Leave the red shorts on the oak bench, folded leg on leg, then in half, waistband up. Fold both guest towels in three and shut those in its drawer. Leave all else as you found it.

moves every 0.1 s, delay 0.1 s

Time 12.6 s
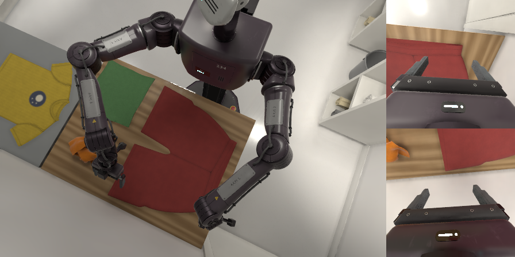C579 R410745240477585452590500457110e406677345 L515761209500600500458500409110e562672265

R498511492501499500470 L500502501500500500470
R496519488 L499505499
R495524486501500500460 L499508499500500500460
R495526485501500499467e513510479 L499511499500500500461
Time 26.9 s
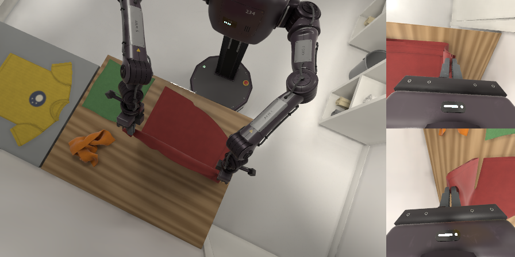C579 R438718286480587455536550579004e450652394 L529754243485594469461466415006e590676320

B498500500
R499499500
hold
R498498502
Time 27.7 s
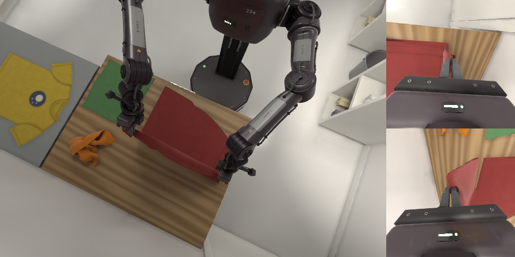C579 R438718286480587455536550579004e451652394 L529754243485594469461466415006e589676321

hold
R501499502500500500500 L501499502500500500500
hold
hold
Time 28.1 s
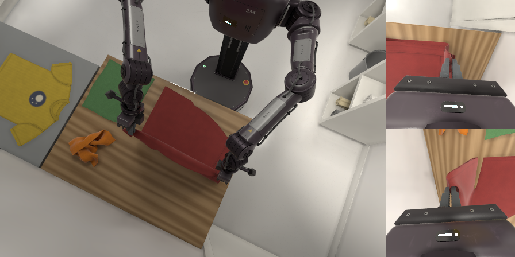C579 R438718286480587455536549579004e451652394 L529754243485594469461466415006e589676321

hold
hold
hold
hold
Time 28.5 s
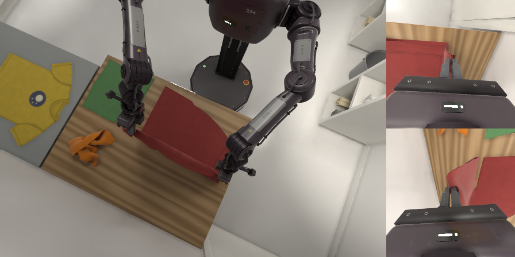C579 R438718286481587455536549579004e451652394 L529754243485594469461466415006e589676321

hold
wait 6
R503499508 L504499506499500500500
R507499516499500501500 L506499510498500500500
R511499525499501501500 L509499514498500501500
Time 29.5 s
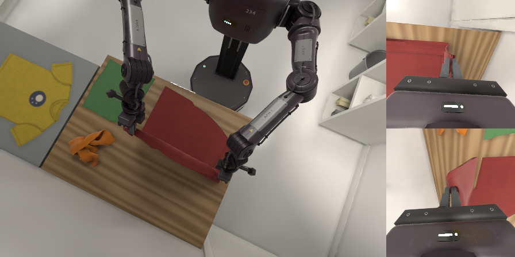C579 R440718289480587454536550579004e449651397 L530754245485594468461465415006e593675320

R513501532499501501500 L510500517497500501500
R515503533499501501500 L510501517497500501500
R514505532499501501500e490498519 L510502516497500501500
R513505531 L509502515497500501500
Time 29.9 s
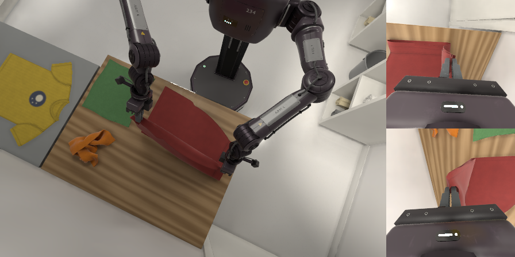C579 R445719301479585453536552577004e444651405 L533754251483592465461461417006e602674319

R514506531499500501500 L509503515497499501500
R514508530 L509504515497499501500
R513510530499501501500 L508504515497500501500
R512513530499501501500 L508505514497500501500
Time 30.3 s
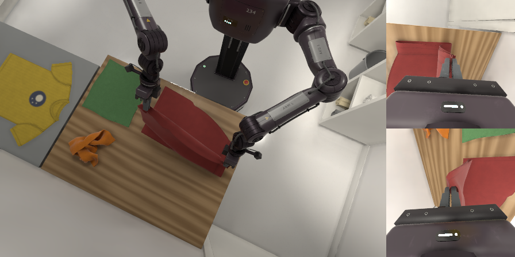C579 R452723315478584451536554576004e438652417 L536756258481590460462456419006e613674320

R512516529499500501500e494505513 L508507513497500501500
R513519528498500501500 L508509513497499501500
R512521527 L508509513497499501500
R511522526499501501500 L507509512497500501500e510502502
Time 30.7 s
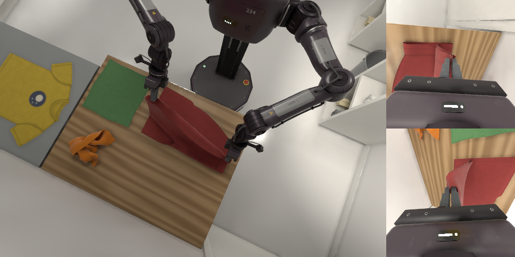C579 R457730326477583448535556575004e435654422 L539760263480588457463452420006e618675321

R511523525499501502500 L507511511497500501500
R510524524499500502500e493516501 L507511510497499501500
R510525522498500501500e492520501 L507512510497499501500
R509527521e493519499 L506512510497500501500
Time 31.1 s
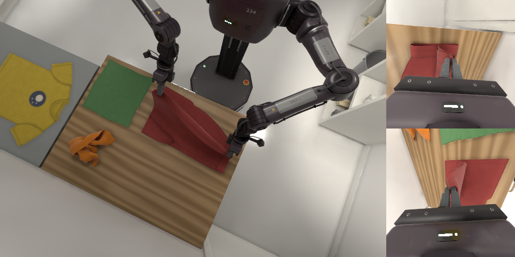C579 R463741337476581446534559573004e431661425 L541765268478585453464448423006e624678322

R509528521498501501500e493522497 L506512509497500501500
R508530520 L505512508496499502500
R508530518499500501500e495522496 L505513508496499502500
R507530516499500501500e495525496 L505514507497500501500
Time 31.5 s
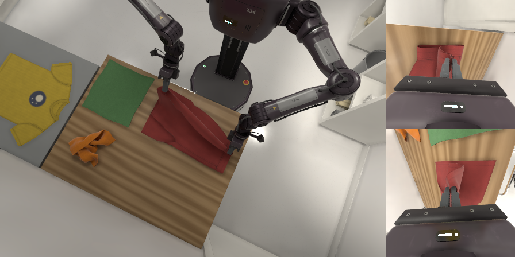C579 R466752344475579445534561572004e429668425 L543770272476583449465444425006e626680322

R506531515499500501500e495527499 L505514506497500501500
R505532514499500501500e495527501 L505514505497500501500
R505532513498500501500e496525503 L504513505497500501500
R505533512e497526506 L503514505497499501500e500507499
